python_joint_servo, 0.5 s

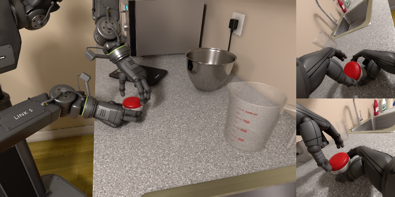R joints 57 5 -91 96 -6 -53 147, 464 230 937, 12 88 -45, 99 -15 -2, 55, tips 13 5 105, 20 73 106, 6 73 105, -9 36 47, -19 35 42. L joints -36 143 11 131 38 -32 113, 469 236 984, 1 -1 -100, -100 3 -1, 68, tips 12 1 105, 20 -80 105, 5 -80 105, -8 -34 56, -18 -33 50. Torso joints 739. Camera 801 -186 1299, -47 72 -51, 84 55 0
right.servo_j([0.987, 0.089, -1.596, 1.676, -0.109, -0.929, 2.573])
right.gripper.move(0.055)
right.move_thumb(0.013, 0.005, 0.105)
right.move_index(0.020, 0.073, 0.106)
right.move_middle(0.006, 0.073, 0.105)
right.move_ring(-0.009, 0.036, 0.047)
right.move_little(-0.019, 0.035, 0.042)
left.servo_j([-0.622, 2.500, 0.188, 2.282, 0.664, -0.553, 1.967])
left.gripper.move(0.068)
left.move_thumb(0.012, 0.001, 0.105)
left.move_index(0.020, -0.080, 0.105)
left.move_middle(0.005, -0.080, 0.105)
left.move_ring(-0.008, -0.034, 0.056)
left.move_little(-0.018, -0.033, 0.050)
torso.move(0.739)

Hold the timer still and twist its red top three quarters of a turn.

right.servo_j([0.986, 0.090, -1.596, 1.677, -0.111, -0.930, 2.573])
right.gripper.move(0.040)
right.move_thumb(0.015, 0.044, 0.096)
right.move_index(0.018, 0.054, 0.104)
right.move_middle(0.005, 0.054, 0.101)
right.move_little(-0.018, 0.035, 0.042)
left.servo_j([-0.892, 2.528, 0.613, 2.192, 1.222, -1.285, 2.394])
left.move_ring(-0.009, -0.034, 0.056)
